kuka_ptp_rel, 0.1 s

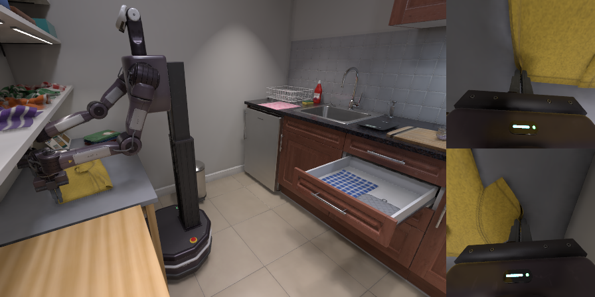R joints 47 -9 -8 30 0 -78 -86, 647 -103 794, 0 0 -100, 99 14 0, 2. L joints 19 -2 9 74 -66 -95 -25, 511 199 795, 0 0 -100, -99 -14 0, 3. Torso joints 785. Base. Camera 213 1224 1356, -41 -82 -39, -89 45 -2

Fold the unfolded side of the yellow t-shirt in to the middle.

R: PTP_REL {A1 -0.43, A2 0.05, A3 -0.08, A4 0.75, A5 0.00, A6 -0.31, A7 0.01}
R: GRIP(1.1)
L: PTP_REL {A1 -0.17, A2 -0.10, A3 0.13, A4 0.24, A5 -0.10, A6 -0.12, A7 -0.01}
L: GRIP(1.5)
